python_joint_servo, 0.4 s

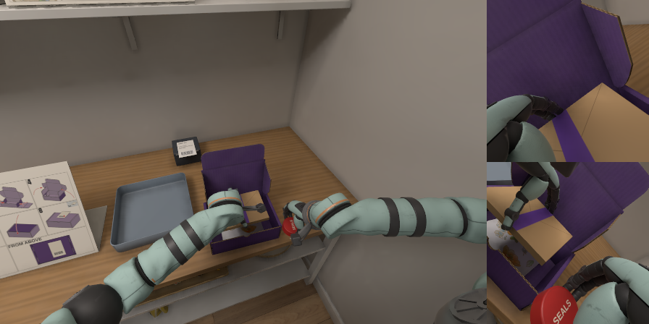R joints 27 75 -52 137 49 -82 99, 357 -259 983, 0 0 -100, 100 0 0, 46, tips 13 10 105, 18 69 105, 3 68 105. L joints 47 0 -54 77 30 -83 98, 475 -141 951, 4 -29 -96, -100 3 -5, 81, tips 14 23 96, 18 -98 99, 3 -98 101. Torso joints 371. Base. Head -17 40. Camera 86 -28 1510, 71 -22 -66, -30 -96 1
right.servo_j([0.474, 1.307, -0.913, 2.392, 0.849, -1.428, 1.731])
right.gripper.move(0.046)
right.move_thumb(0.013, 0.010, 0.105)
right.move_index(0.018, 0.069, 0.105)
right.move_middle(0.003, 0.068, 0.105)
left.servo_j([0.826, -0.004, -0.948, 1.341, 0.523, -1.443, 1.715])
left.gripper.move(0.081)
left.move_thumb(0.014, 0.023, 0.096)
left.move_index(0.018, -0.098, 0.099)
left.move_middle(0.003, -0.098, 0.101)
torso.move(0.371)
base.move(0.000, 0.000, 0.000)
head.move(-0.300, 0.701)

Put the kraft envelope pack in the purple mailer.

right.gripper.move(0.031)
right.move_thumb(0.014, 0.032, 0.101)
right.move_index(0.017, 0.055, 0.103)
right.move_middle(0.004, 0.061, 0.104)
left.servo_j([0.825, -0.018, -0.979, 1.241, 0.472, -1.328, 1.697])
left.move_thumb(0.012, 0.019, 0.097)
left.move_index(0.018, -0.081, 0.104)
left.move_middle(0.003, -0.086, 0.103)
head.move(-0.298, 0.701)
